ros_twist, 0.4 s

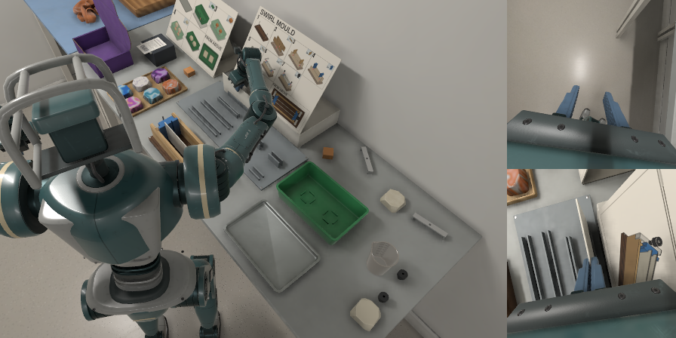R 677 -355 88, 32 20 -93, 52 -85 0, 2. L 391 364 146, 32 13 -94, 37 -93 0, 45. Base. Camera -482 -266 1087, 60 -8 -80, -12 -99 1

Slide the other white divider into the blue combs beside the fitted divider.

right_twist: {linear: {x: -0.002, y: 0.001, z: 0.036}, angular: {x: 0.00, y: 0.00, z: 0.00}}
right_gripper: {position: 0.000}
left_twist: {linear: {x: 0.000, y: 0.000, z: 0.000}, angular: {x: 0.00, y: 0.00, z: 0.00}}
left_gripper: {position: 0.045}
cmd_vel: {linear: {x: 0.000, y: 0.000}, angular: {z: 0.000}}
